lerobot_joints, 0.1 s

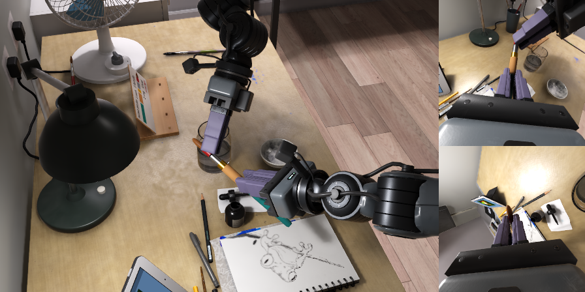R joints 38 37 -74 117 -26 -52 -20, 438 5 169, 53 44 -73, -52 -51 -69, 10. L joints 32 59 -79 112 -6 1 -136, 408 91 144, 38 -80 -46, -90 -43 -1, 12. Torso joints 657. Base. Camera 690 576 799, -30 -64 -71, -90 44 -1
{"right_j1.pos": 38.3, "right_j2.pos": 36.8, "right_j3.pos": -74.2, "right_j4.pos": 116.6, "right_j5.pos": -26.3, "right_j6.pos": -52.1, "right_j7.pos": -19.7, "right_grip.pos": 11, "left_j1.pos": 32.3, "left_j2.pos": 59.3, "left_j3.pos": -79.2, "left_j4.pos": 111.8, "left_j5.pos": -5.6, "left_j6.pos": 0.7, "left_j7.pos": -136.1, "left_grip.pos": 13, "t1.pos": 656.5, "forward.pos": 0.0, "left.pos": 0.0, "turn_left.pos": 0.0}

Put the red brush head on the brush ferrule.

{"right_j1.pos": 38.6, "right_j2.pos": 36.0, "right_j3.pos": -71.6, "right_j4.pos": 116.2, "right_j5.pos": -33.8, "right_j6.pos": -52.3, "right_j7.pos": -14.1, "right_grip.pos": 0, "left_j1.pos": 32.5, "left_j2.pos": 59.0, "left_j3.pos": -79.2, "left_j4.pos": 111.7, "left_j5.pos": -5.9, "left_j6.pos": 0.9, "left_j7.pos": -136.1, "left_grip.pos": 0, "t1.pos": 656.5, "forward.pos": -0.1, "left.pos": 0.3, "turn_left.pos": 0.0}
